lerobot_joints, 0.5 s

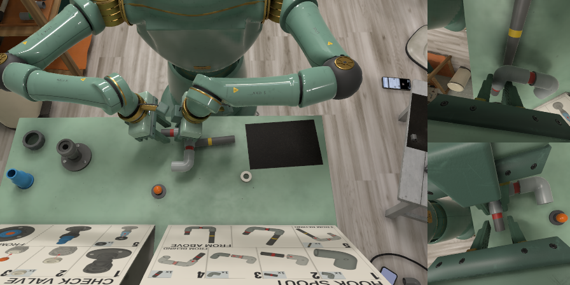R joints 117 44 -82 122 -103 87 -39, 497 -81 61, 0 41 -91, 100 1 0, 37. L joints 125 21 -92 110 123 -76 20, 497 -44 59, 0 -41 -91, 100 0 -1, 26. Torso joints 83. Base. Camera 893 80 867, -41 -3 -91, -1 100 -3
{"right_j1.pos": 117.0, "right_j2.pos": 44.3, "right_j3.pos": -82.4, "right_j4.pos": 121.6, "right_j5.pos": -103.4, "right_j6.pos": 87.5, "right_j7.pos": -38.6, "right_grip.pos": 34, "left_j1.pos": 125.0, "left_j2.pos": 21.3, "left_j3.pos": -91.9, "left_j4.pos": 110.2, "left_j5.pos": 122.5, "left_j6.pos": -76.2, "left_j7.pos": 20.0, "left_grip.pos": 24, "t1.pos": 82.7, "forward.pos": 0.0, "left.pos": 0.0, "turn_left.pos": 0.0}

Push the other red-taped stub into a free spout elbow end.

{"right_j1.pos": 120.5, "right_j2.pos": 45.9, "right_j3.pos": -80.2, "right_j4.pos": 120.5, "right_j5.pos": -99.9, "right_j6.pos": 91.5, "right_j7.pos": -41.8, "right_grip.pos": 34, "left_j1.pos": 122.1, "left_j2.pos": 30.8, "left_j3.pos": -90.9, "left_j4.pos": 106.9, "left_j5.pos": 126.5, "left_j6.pos": -81.1, "left_j7.pos": 8.1, "left_grip.pos": 0, "t1.pos": 82.8, "forward.pos": 0.1, "left.pos": 0.1, "turn_left.pos": 0.0}
